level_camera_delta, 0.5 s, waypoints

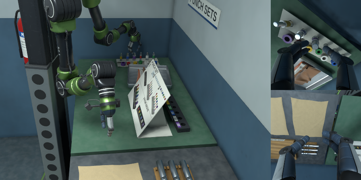R -78 700 842, 0 100 0, -29 0 96, 34, tips 0 -26 146, 12 25 147, -12 25 147. L 32 880 2040, 0 100 0, 80 0 60, 38, tips 0 28 145, 12 -27 147, -12 -27 147. Base. Camera 1798, 2 52 85, 100 -4 0

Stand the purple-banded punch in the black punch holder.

R500500500500500500501t500500500i500500500m500500500 L500513500501500499501t500501500i500500500m500500500 B500500500
